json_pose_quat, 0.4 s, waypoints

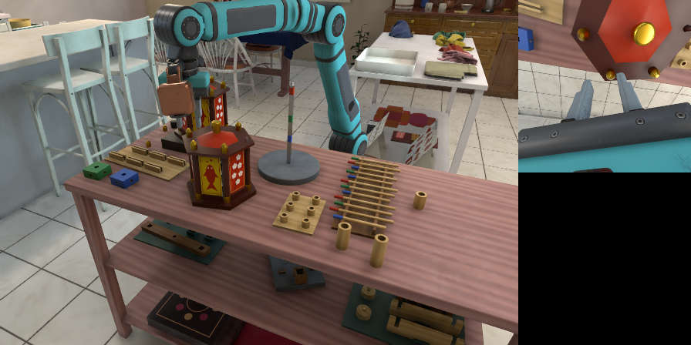R 832 -300 994, 2 0 -100, -36 93 0, 36. Camera 1522 172 1336, -79 -33 -51, -38 93 0
{"arm": {"position": [0.832, -0.300, 0.994], "rotation": [0.008, -0.182, 0.983, 0.000], "gripper": 0.036}}

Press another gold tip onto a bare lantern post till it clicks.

{"arm": {"position": [0.741, -0.438, 0.955], "rotation": [0.084, -0.281, 0.956, 0.025]}}
